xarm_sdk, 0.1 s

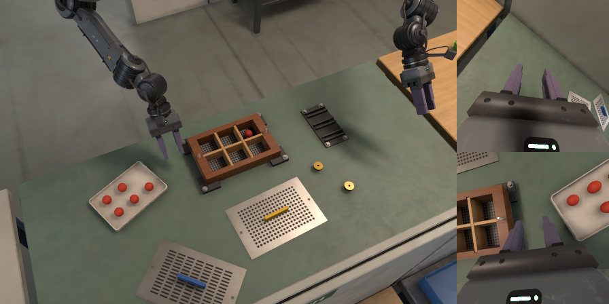R 318 -349 76, 55 0 -83, 0 -100 0, 39. L 564 349 209, 77 -4 -64, 25 -90 35, 42. Base. Camera 994 -465 1087, -50 22 -84, 41 91 0
right.set_servo_cartesian([317.9, -349.4, 75.6, 180.0, -33.6, 0.0])
right.set_gripper_position(355)
left.set_servo_cartesian([564.4, 348.7, 208.7, 151.3, -43.1, 36.0])
left.set_gripper_position(378)
base.move(0.0, 0.0, 0.0)

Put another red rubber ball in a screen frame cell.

right.set_servo_cartesian([317.5, -404.4, 73.0, 180.0, -38.5, 0.0])
left.set_servo_cartesian([564.4, 348.8, 208.4, 151.4, -43.1, 36.0])
